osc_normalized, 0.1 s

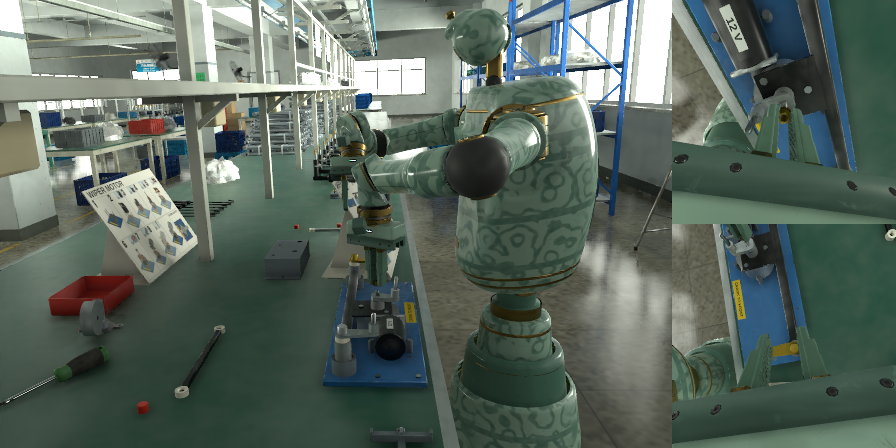R 408 57 228, -1 54 -84, 100 1 0, 28. L 352 290 123, -1 0 -100, 84 -54 -1, 12. Base. Camera 332 1311 500, 9 -96 -25, -100 -9 -4

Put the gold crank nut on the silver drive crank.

[0.000, 0.000, 0.000, 0.000, 0.000, 0.000, 0.49, 0.001, 0.001, -0.015, 0.000, 0.000, 0.000, 1.00, 0.000, 0.000, 0.000]
